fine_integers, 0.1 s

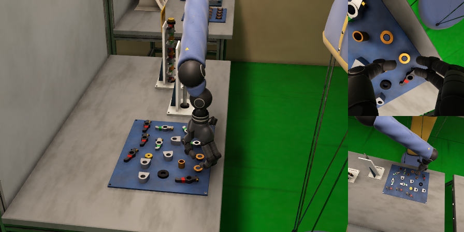R 591 -7 47, 0 0 -100, -66 75 0, 42, tips 0 -33 159, 15 32 160, -15 31 160. Base. Camera 667 1321 1022, 1 -86 -51, -100 -1 0
59097,-680,4737,11119,-29346,-17,4179,0,-3299,15881,1517,3154,16010,-1517,3105,15999,0,0,0

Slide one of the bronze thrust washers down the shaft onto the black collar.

59168,-999,3774,11119,-29345,-8,4219,0,-3321,15892,1517,3180,16020,-1517,3131,16010,5,0,-2
